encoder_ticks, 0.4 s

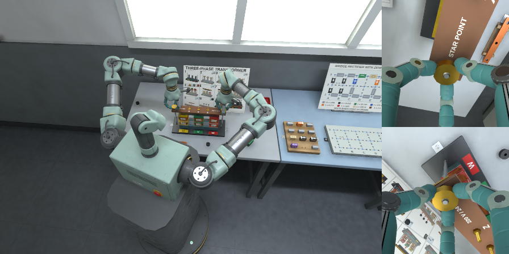R joints 106 29 -99 90 -111 107 72, 537 -138 193, 1 1 -100, -69 72 0, 25, tips 0 -21 146, 19 8 146, -15 13 145. L joints 116 33 -108 112 -100 95 -69, 443 136 192, 0 0 -100, -41 -91 0, 24, tips 0 21 146, 14 -12 145, -19 -9 145. Torso joints 317. Base. Camera -288 -358 1175, 52 28 -81, 43 -90 -3
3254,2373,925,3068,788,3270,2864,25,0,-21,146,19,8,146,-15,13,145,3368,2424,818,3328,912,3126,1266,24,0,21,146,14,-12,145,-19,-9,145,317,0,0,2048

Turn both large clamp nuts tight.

3238,2375,952,3069,762,3301,3157,8,0,4,132,-11,-4,127,7,-8,128,3379,2426,809,3335,921,3112,978,9,0,-2,134,-6,9,129,10,3,128,317,0,0,2048
